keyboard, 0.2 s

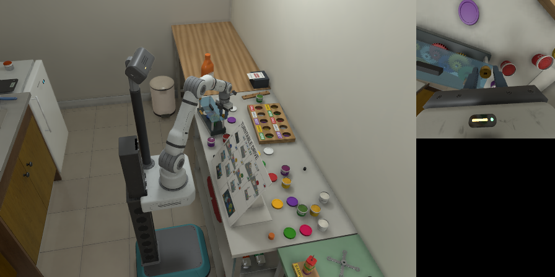R 117 1319 1674, 1 100 1, 71 0 -70, 34. Base. Camera 1462, 1 67 74, 100 -1 0

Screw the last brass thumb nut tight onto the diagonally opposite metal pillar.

> e11 x12
